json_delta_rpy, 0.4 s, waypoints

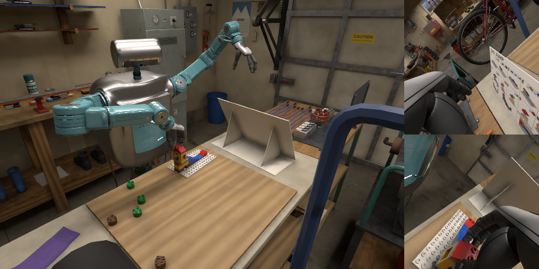R 358 -21 144, -1 1 -100, -9 100 1, 25, tips 15 26 124, 25 66 125, 6 66 125. L 346 478 408, 0 0 -100, -100 0 0, 96, tips 15 12 123, 21 -106 124, 4 -106 125. Base. Camera 1058 -605 657, -61 65 -45, 73 68 1

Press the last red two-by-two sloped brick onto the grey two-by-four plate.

{"right": {"position": {"x": 0.0, "y": 0.0, "z": -0.1}, "rotation": {"roll": -0.1, "pitch": 0.2, "yaw": 0.2}, "grip": 0.31, "thumb": {"thumb_x": 0.1, "thumb_y": -2.5, "thumb_z": 0.4}, "index": {"index_x": -0.2, "index_y": 2.9, "index_z": 0.2}, "middle": {"middle_x": 0.1, "middle_y": 2.9, "middle_z": 0.5}}, "left": {"position": {"x": 0.8, "y": 0.4, "z": -0.4}}, "base": {"forward": 0.2, "left": -0.2, "turn_left": 0.0}}
